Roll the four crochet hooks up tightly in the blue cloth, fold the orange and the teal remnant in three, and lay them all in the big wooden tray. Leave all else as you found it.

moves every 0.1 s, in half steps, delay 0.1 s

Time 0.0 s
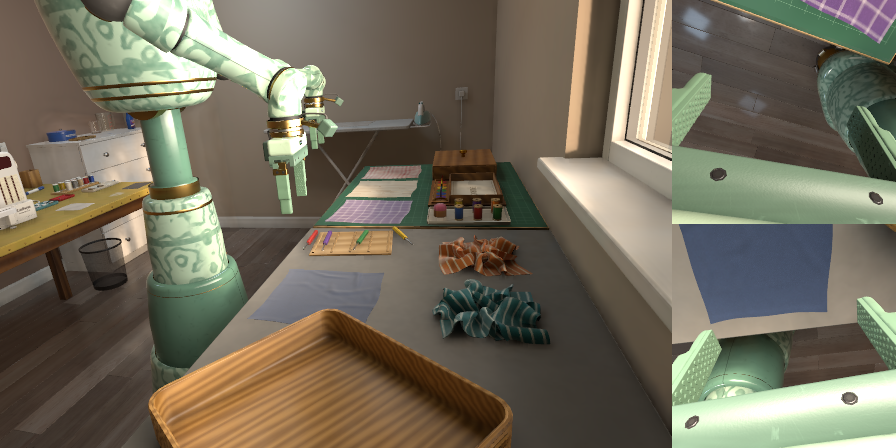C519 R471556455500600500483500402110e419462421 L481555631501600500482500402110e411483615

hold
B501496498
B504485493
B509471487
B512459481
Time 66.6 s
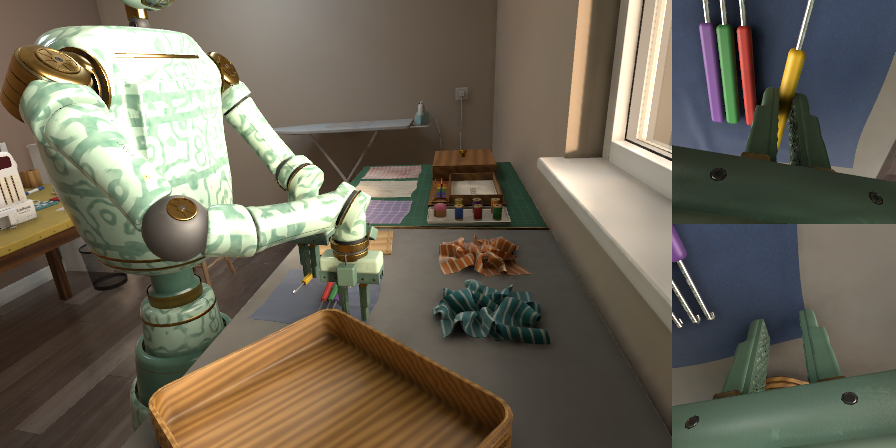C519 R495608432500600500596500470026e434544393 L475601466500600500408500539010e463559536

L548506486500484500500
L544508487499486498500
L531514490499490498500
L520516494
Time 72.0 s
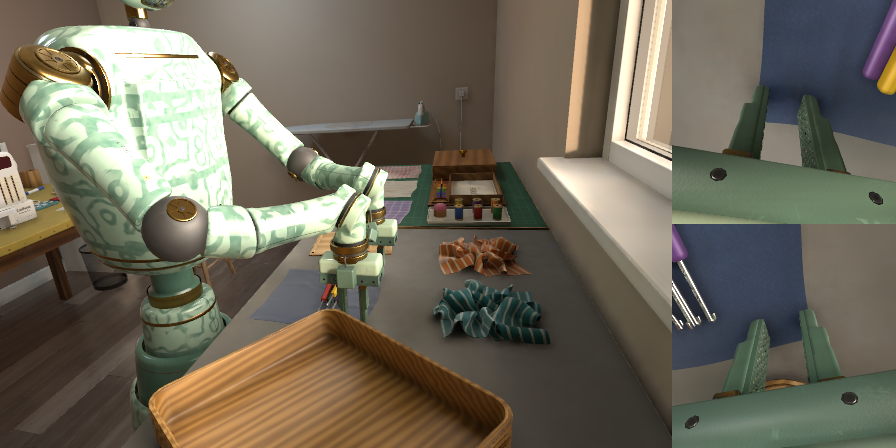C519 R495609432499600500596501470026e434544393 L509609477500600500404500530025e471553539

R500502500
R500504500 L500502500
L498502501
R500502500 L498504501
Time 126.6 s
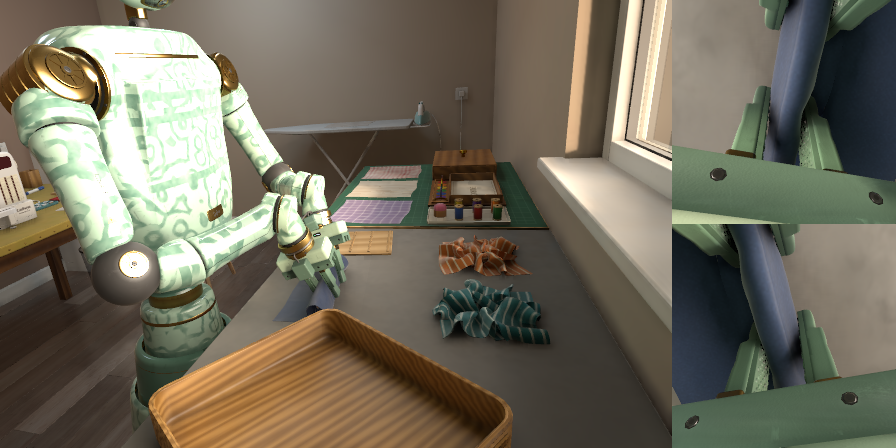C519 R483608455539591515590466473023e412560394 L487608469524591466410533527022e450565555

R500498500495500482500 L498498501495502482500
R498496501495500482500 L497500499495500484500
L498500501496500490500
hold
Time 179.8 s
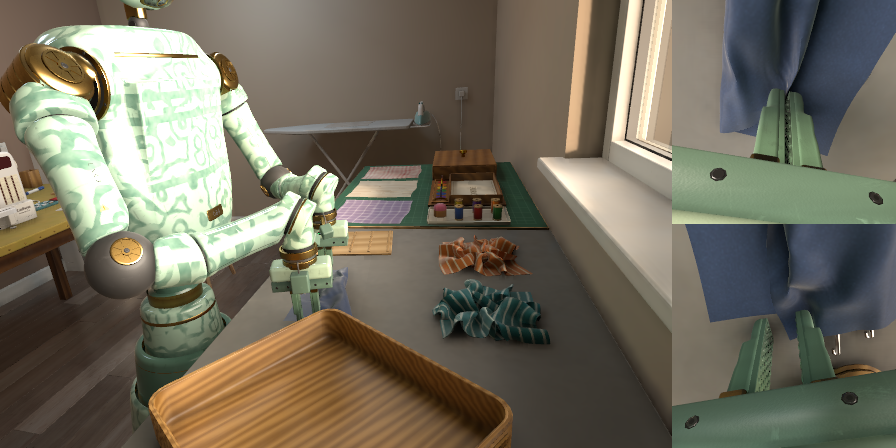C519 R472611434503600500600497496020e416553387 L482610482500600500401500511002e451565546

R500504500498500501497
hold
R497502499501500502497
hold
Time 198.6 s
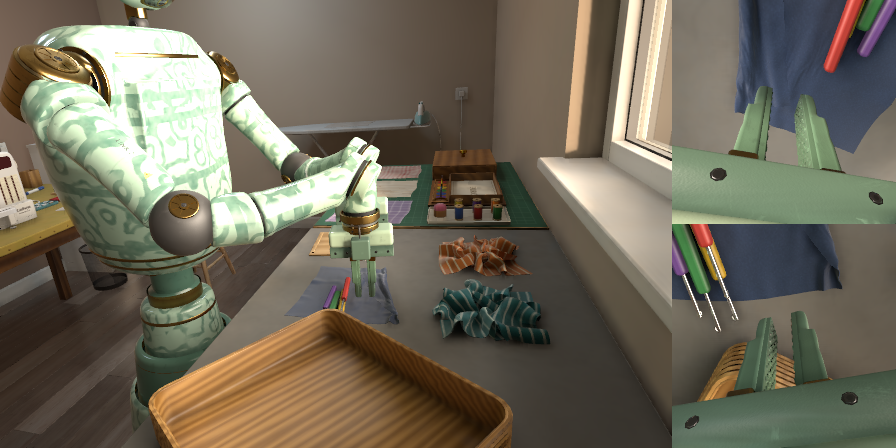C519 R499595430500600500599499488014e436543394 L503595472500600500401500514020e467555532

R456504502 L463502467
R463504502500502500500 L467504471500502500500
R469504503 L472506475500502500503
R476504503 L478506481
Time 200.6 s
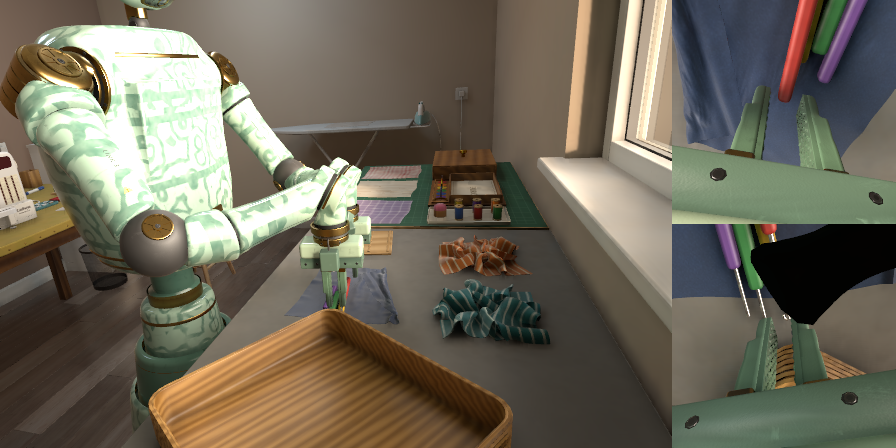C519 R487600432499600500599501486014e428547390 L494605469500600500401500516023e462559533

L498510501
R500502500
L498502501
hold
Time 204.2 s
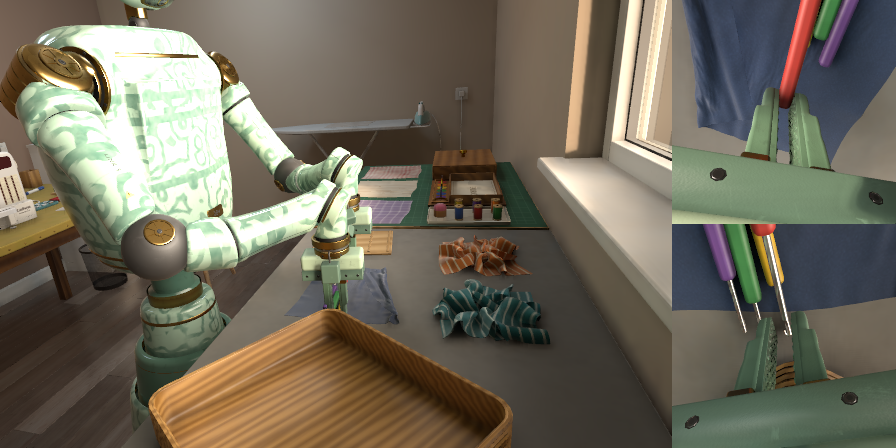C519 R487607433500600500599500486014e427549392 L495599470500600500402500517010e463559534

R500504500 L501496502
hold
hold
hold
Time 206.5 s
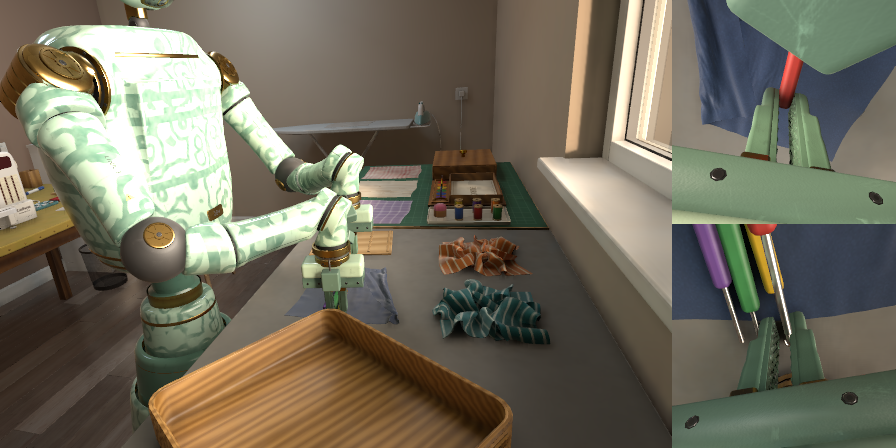C519 R487610433500600500599500485011e426551393 L495598471500600500402500517010e463558534

R500500500
R500500500500500500497
hold
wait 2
R500498500500500500497
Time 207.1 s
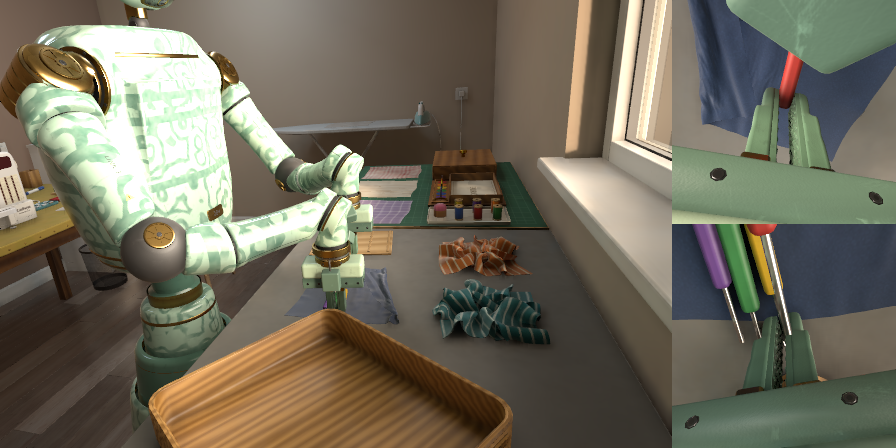C519 R487610433500600500599500485005e426551393 L495598471500600500402500517010e463558534

hold
hold
hold
hold
R498500501500500500505
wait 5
R500494500
R502490499
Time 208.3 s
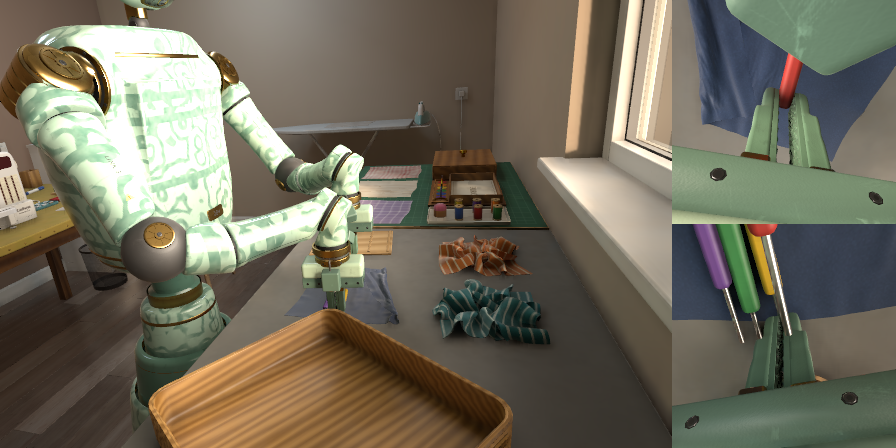C519 R487610433500600501599500485003e426551393 L495598471500600500402500517010e463558534

R502488499
R500486500
R500486500
R498488501498500501500
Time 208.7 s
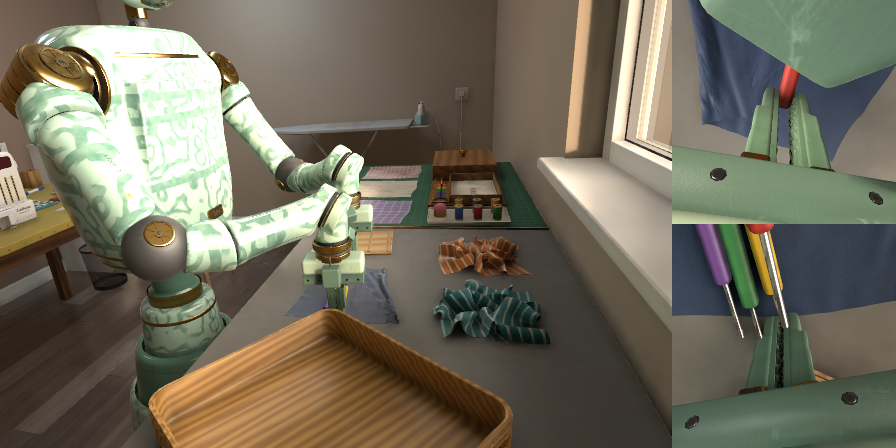C519 R487608432500600500599500485003e426550392 L496598471500600500402500517010e463558534

R494490502
R490490504500502500500
R486492504500504500500e489506498
R482494502500504500500
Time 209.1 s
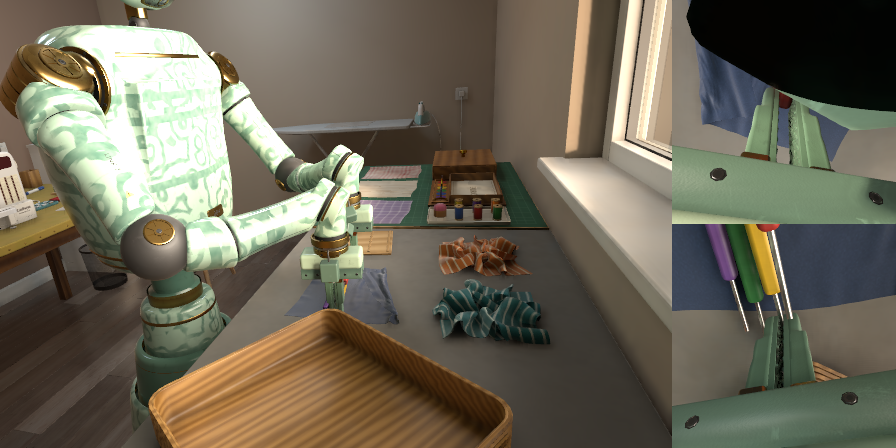C519 R486606433500600500599500485003e426549391 L496598471500600500402500517010e463558534

R482496502500504500500
R485498502500504500500
R485498502500504500500
R482500502500504500500
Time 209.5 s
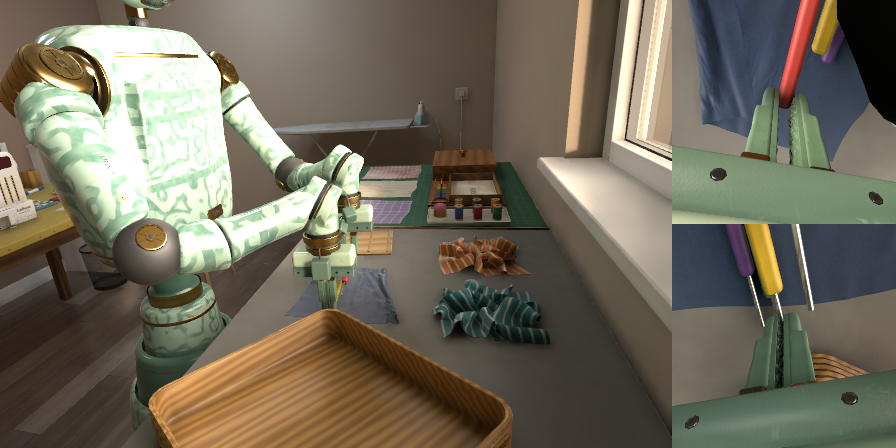C519 R483605433500600500598500482003e424550390 L495598471500600500402500517010e463558534

R482500502500504500500
R485502502
R489502502501504502500
R494502502
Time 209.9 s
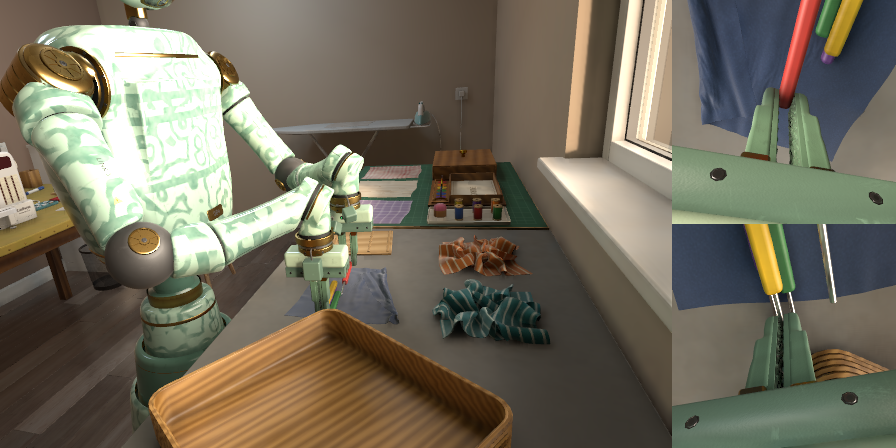C519 R479605434500600500598500479003e422551389 L495598471500600500402500517010e463558534

R496504500
hold
R498502501
hold
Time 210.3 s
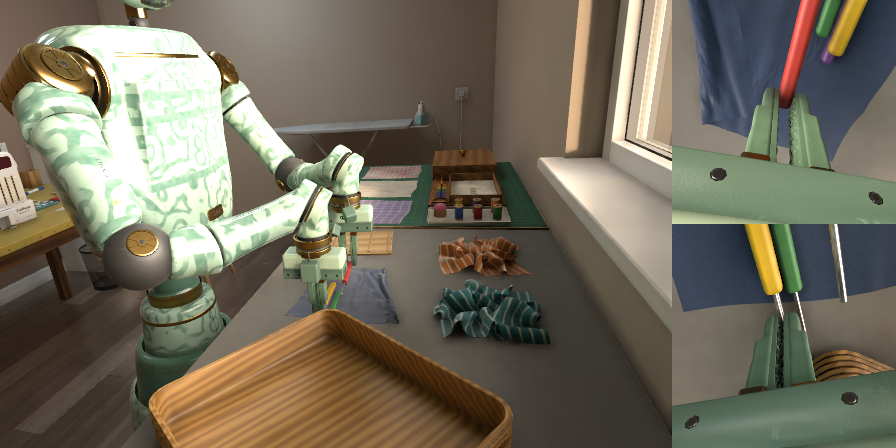C519 R478606434500600500597501478003e421551389 L495598471500600500402500517010e463558534

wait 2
R500500500
hold
R498502501
R497502499499500498500
R497502499
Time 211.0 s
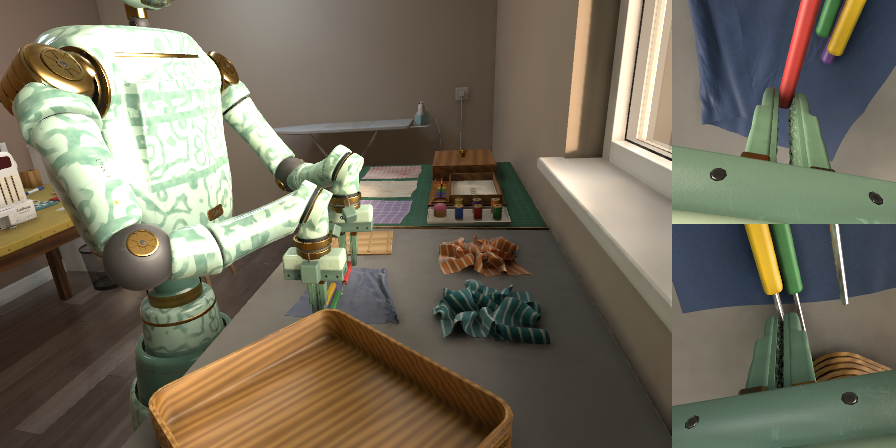C519 R478606434500600500597500478003e421552389 L496598471500600500402500517010e463558534

hold
R500502500
hold
hold
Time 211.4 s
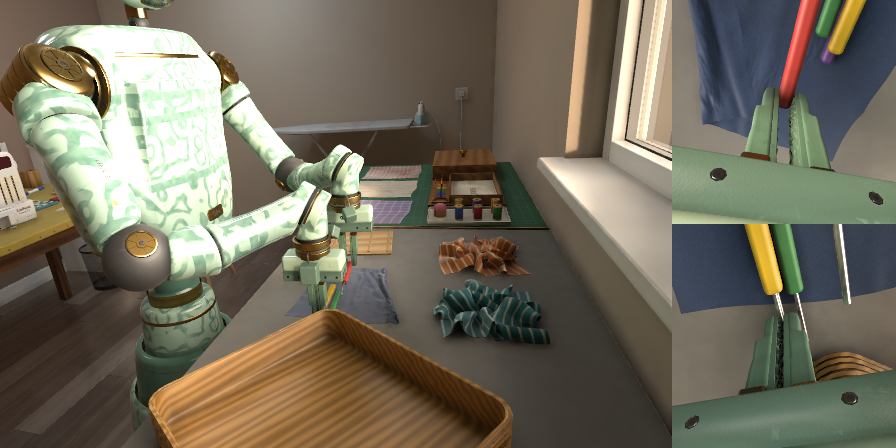C519 R478607434500600500598500478003e421552389 L495598471500600500402500517010e463558534

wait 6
R498498501500500500510
R498498501500500500505
R500500500500500500506
R500500500
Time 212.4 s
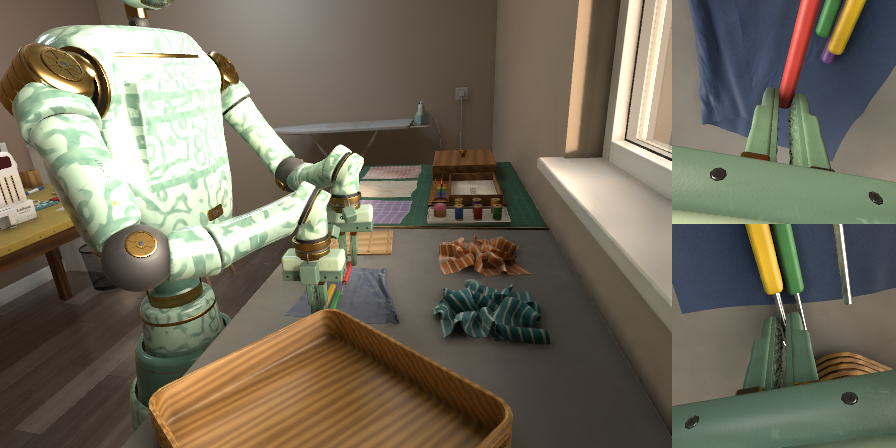C519 R478607434500600500597500478005e421552389 L495598471500600500402500517010e463558534

hold
hold
R500498500500500500503
hold
hold
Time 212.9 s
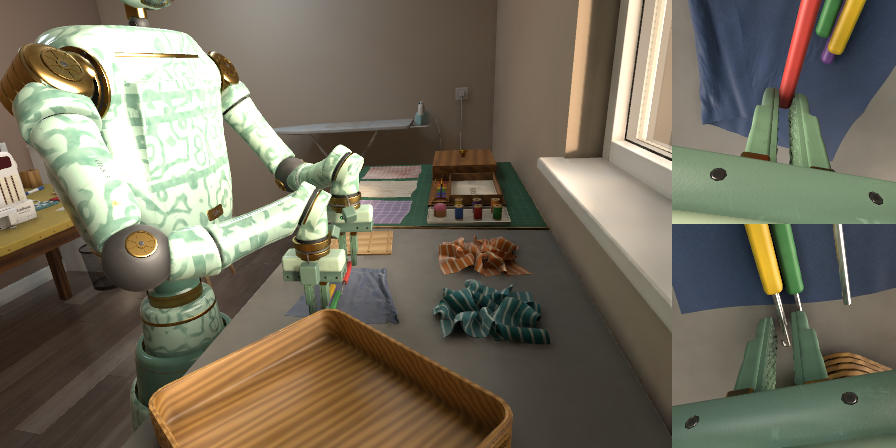C519 R478607434500600500597500478014e421552389 L495598471500600500402500517010e463558534

R498500501
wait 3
R500488500
R499478498
R499468498
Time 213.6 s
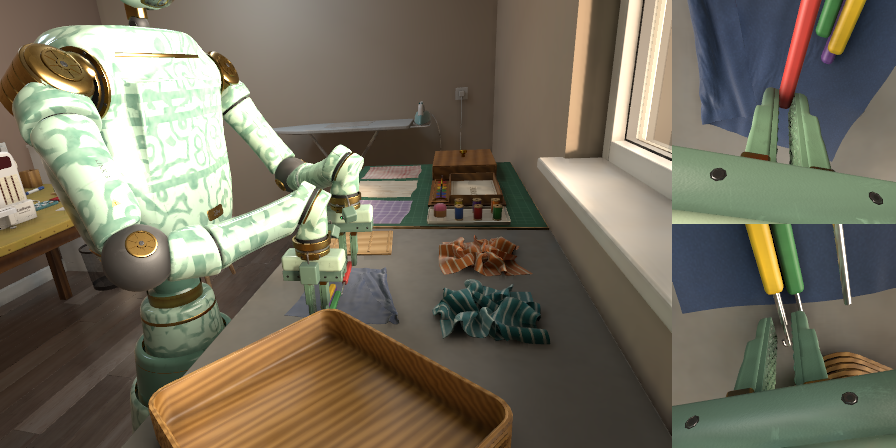C519 R478606434500600500597500478014e421552389 L495598471500600500402500517010e463558534

R499464498500502500503 L499498498
R494468502500504500500 L496500498
R486474504498506501500 L493502497500502500500
R474480512500506500500 L490504495
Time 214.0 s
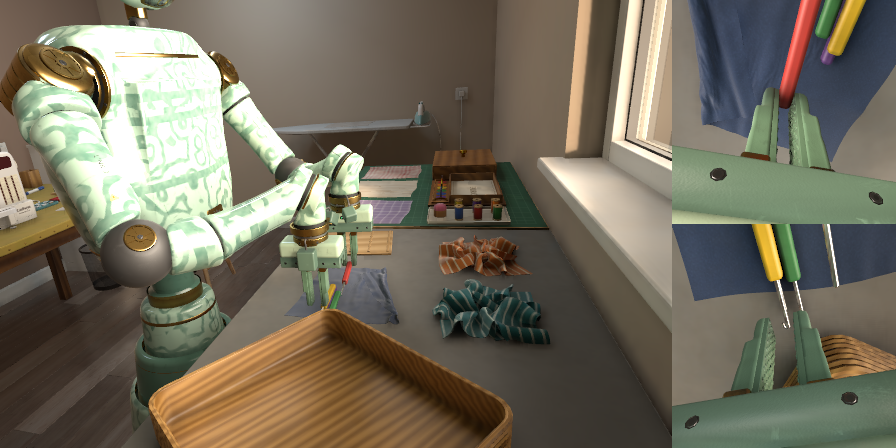C519 R477599434500600500597500476017e422549386 L495598470500600500402500517010e463558534

R462484519501506502504 L489506493500502500500
R457490522501506502500 L487508491500502500500
R462494522500506500500 L487508491500502500500
R464498525500506500500 L489510493500502500500
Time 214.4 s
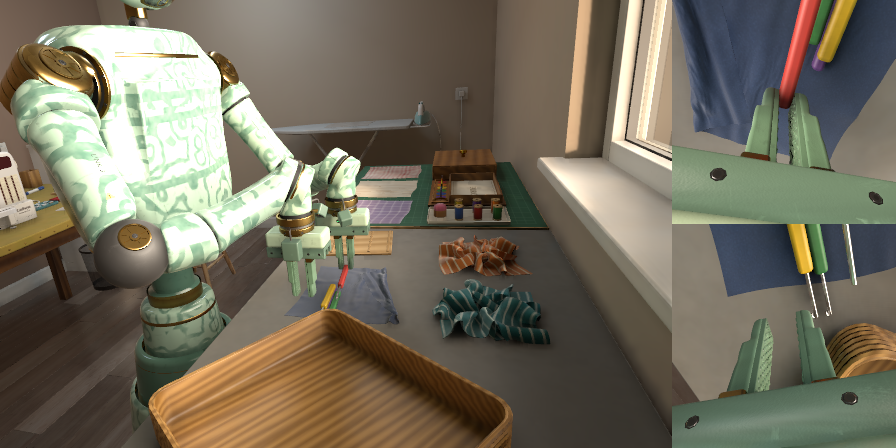C519 R471596437500600500596500472021e421548384 L493599469500600500402500519010e462559533

R467500526500504500503 L490512495500502500500
R472502523 L492512495500502500500
R477504519501502502500 L492510495500502500500
R482504516 L494508494
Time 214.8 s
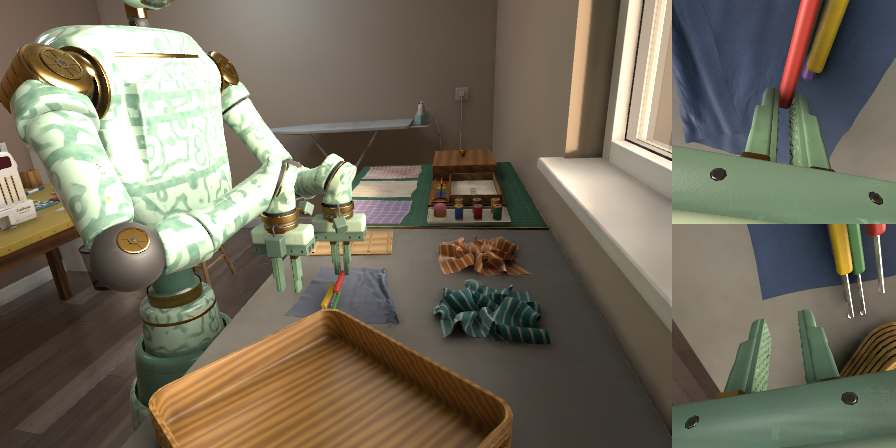C519 R464596442501600500595499469024e420550385 L491602468500600500402500520010e461560532

R487504513e496510509 L495506496
Re496508509
hold
hold
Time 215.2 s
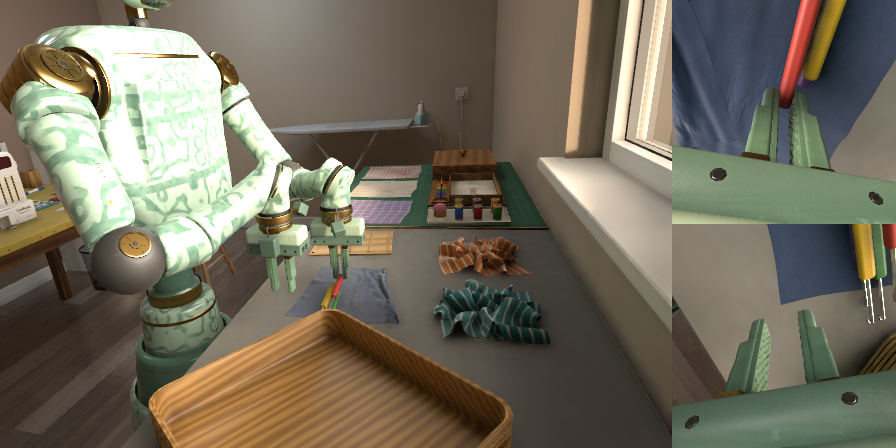C519 R461597445500600500595500468024e419551386 L490603467500600500402500521010e460560532

hold
L500502500
L500506500
L497508499
L497506499500502500500
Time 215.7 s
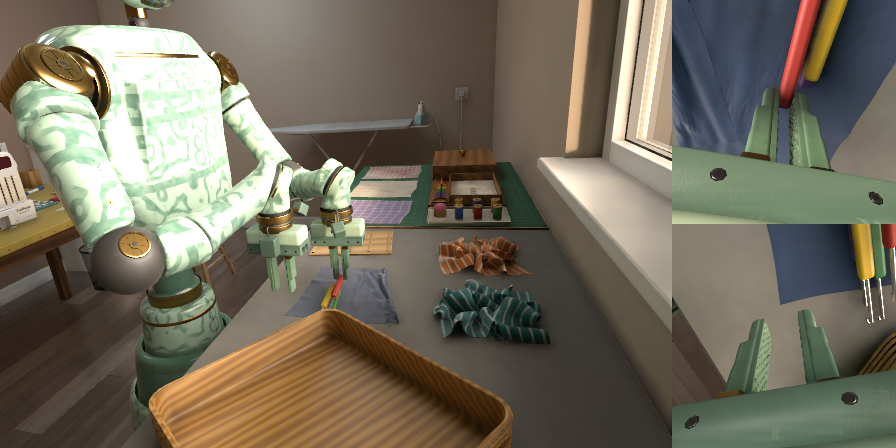C519 R461597445500600500595500468024e419551386 L490604467500600500402500521010e460560532

L500506500
L500506500
hold
hold
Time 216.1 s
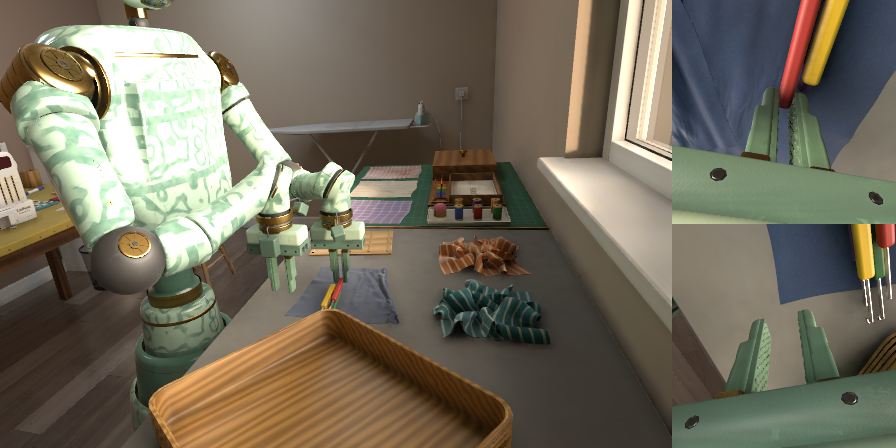C519 R461597445500600500595500468024e419551386 L490606467500600500402500522010e460560532

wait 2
L498500501
hold
L497500499
L497500499
hold
L498502501
hold
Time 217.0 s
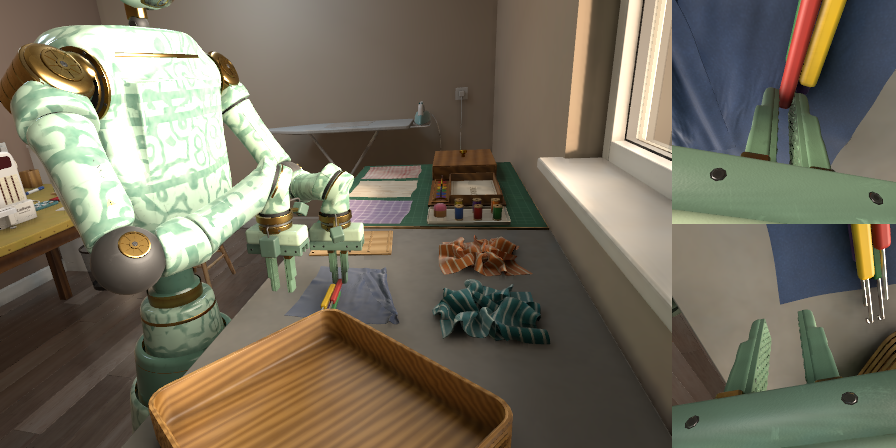C519 R461597445500600500595500468024e419551386 L490606467500600500402500522010e460560532

hold
L500500500
hold
hold
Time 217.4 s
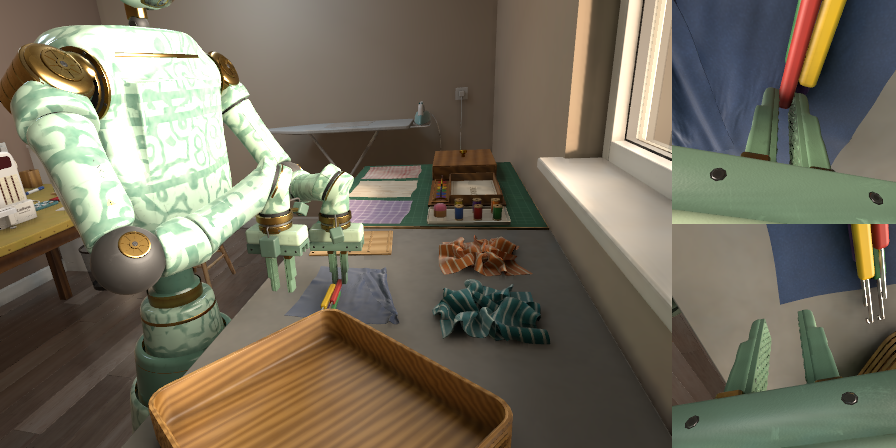C519 R461597445500600500595500468024e419551386 L489607467500600500402500522010e460560532

hold
L500498500499500498504
hold
L498500501500500500500
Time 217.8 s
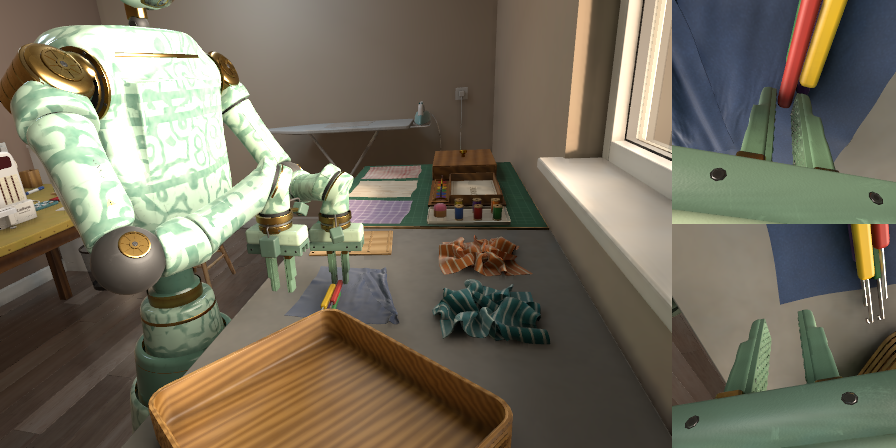C519 R461597445500600500595500468024e419551386 L490607467500600500402500522014e460561532

hold
L500500500500500500506
hold
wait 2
L498498501500500500506
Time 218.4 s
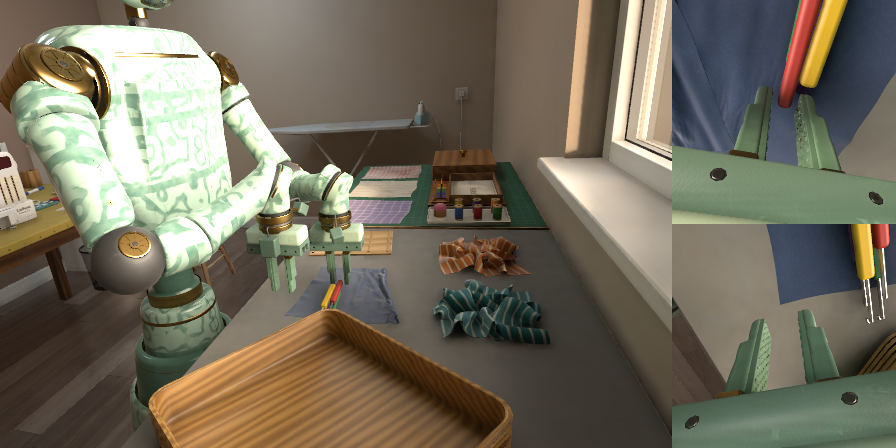C519 R461597445500600500595500468024e419551386 L490607467500600500402500522020e459561532

hold
hold
L500500500
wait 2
L494498502500500500508
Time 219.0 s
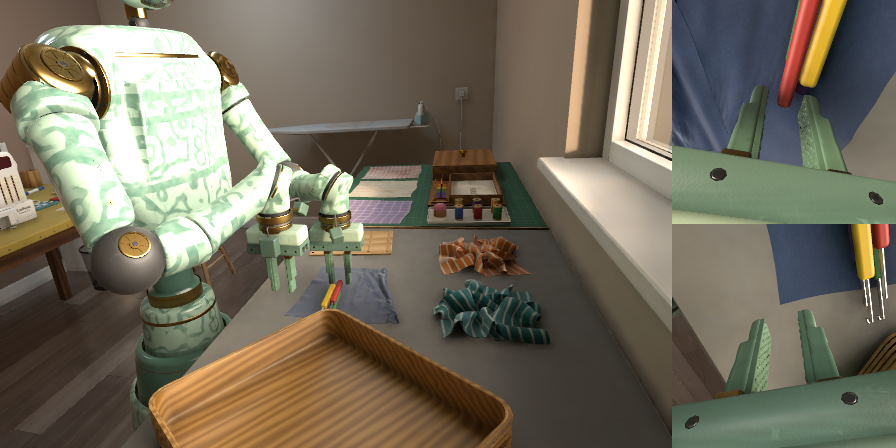C519 R461597445500600500595500468024e419551386 L490607467500600500402500522026e459561532

L490496504500500500514
L491496501
L493498500
L493500493
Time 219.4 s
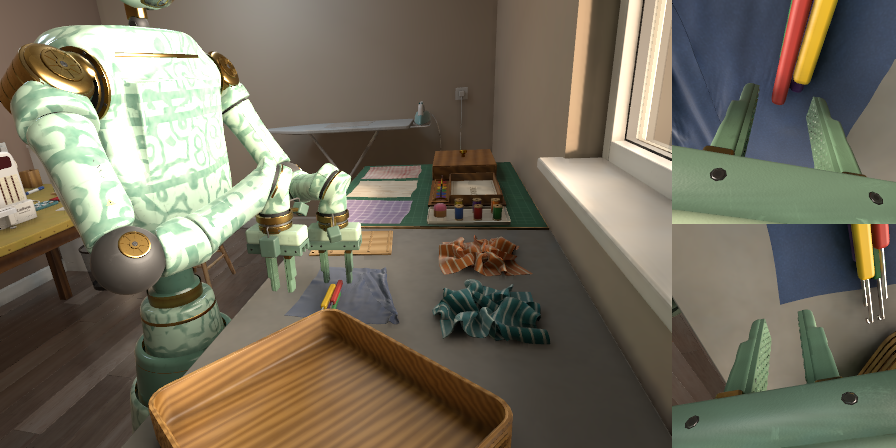C519 R461597445500600500595500468024e419551386 L488606467500600500402500522040e459561533

L494500487
L495500482
L496502479
L496502479
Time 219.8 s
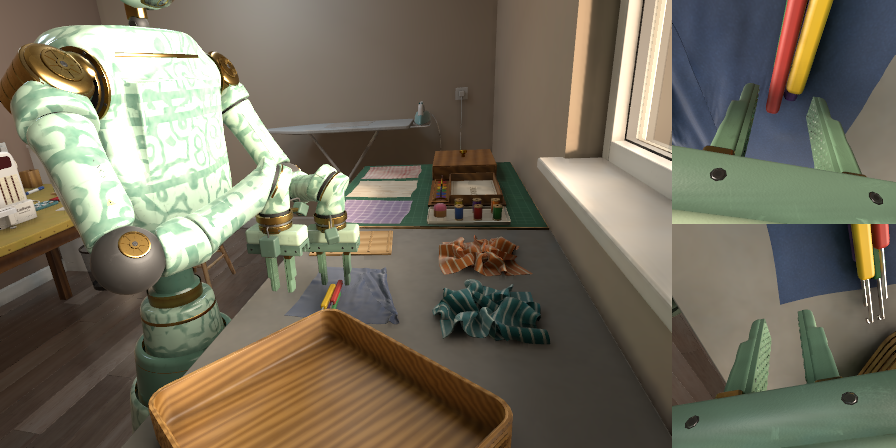C519 R461597445500600500595500468024e419551386 L487606464500600500402500522040e459561530

L496502479
L495502482
L497502483
L495502482
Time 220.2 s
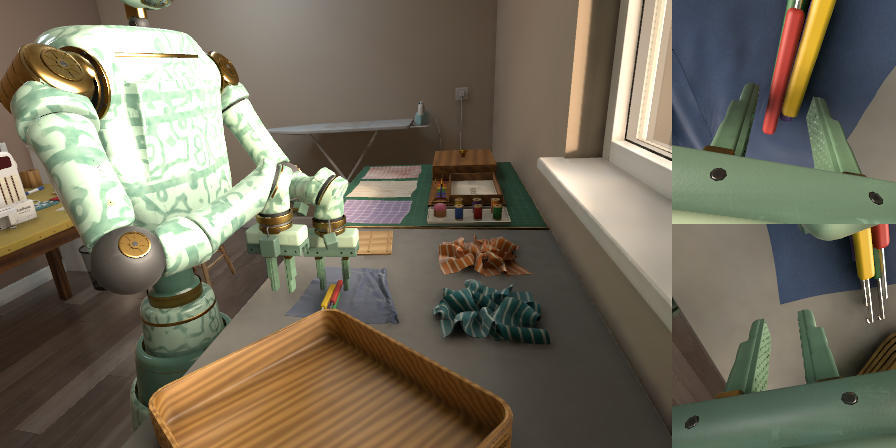C519 R461597445500600500595500468024e419551386 L486607460500600500402500522040e459560527

L494502483
L495504484
L497504483
L498504485
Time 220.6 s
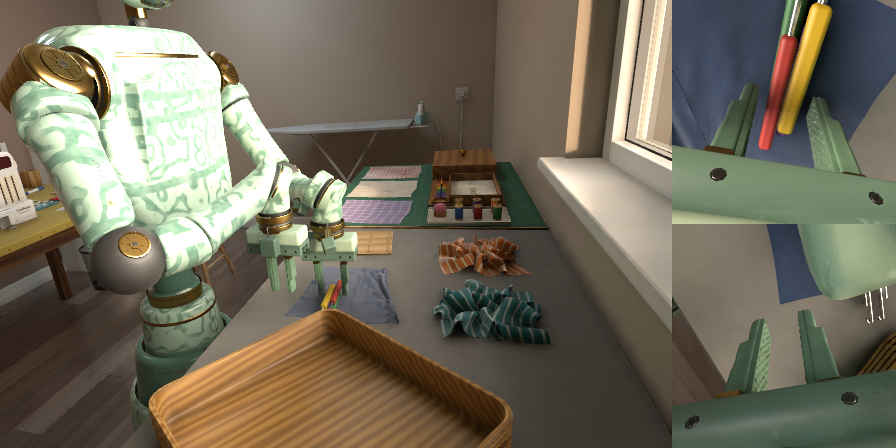C519 R461597445500600500595500468024e419551386 L485608456500600500402500522040e458559523

L496504486
L496506486
L497506488
L497504492
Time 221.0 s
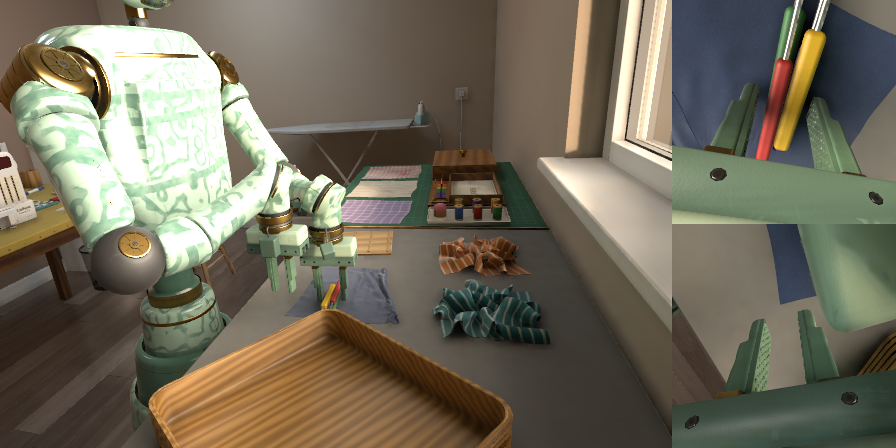C519 R461597445500600500595500468024e419551386 L485609453500600500402500522040e458558520

L498502497
L499502498
hold
hold
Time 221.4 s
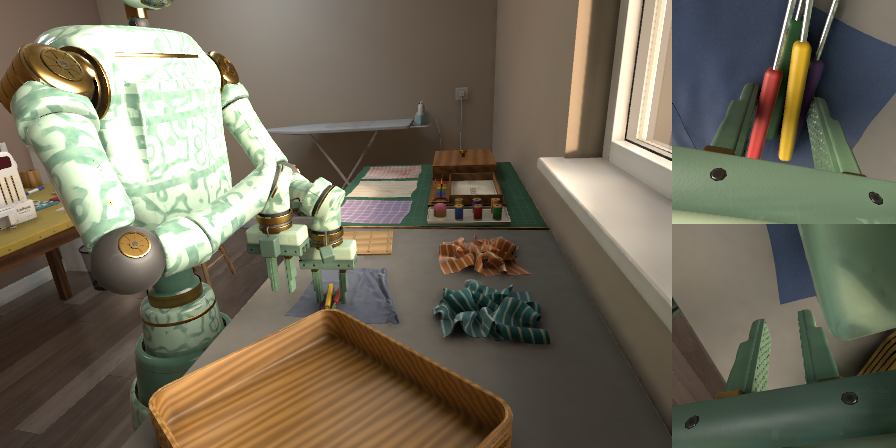C519 R461597445500600500595500468024e419551386 L484610452500600500402500522040e458558519

hold
hold
L498498501500500500497
L498498501500500500496
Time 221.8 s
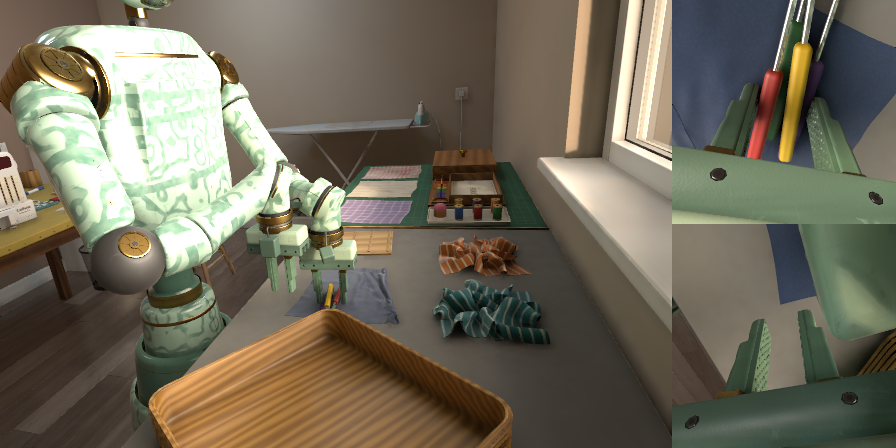C519 R461597445500600500595500468024e419551386 L484610452500600500402500522040e458558519

hold
L500500500500500500497
hold
hold
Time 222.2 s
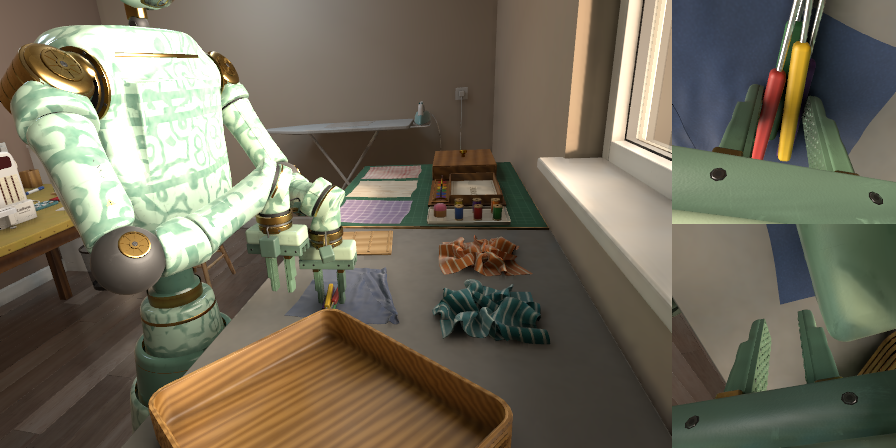C519 R461597445500600500595500468024e419551386 L484610452500600500402500522033e458558519

L500500500500500500497
hold
hold
L498498501500500500497
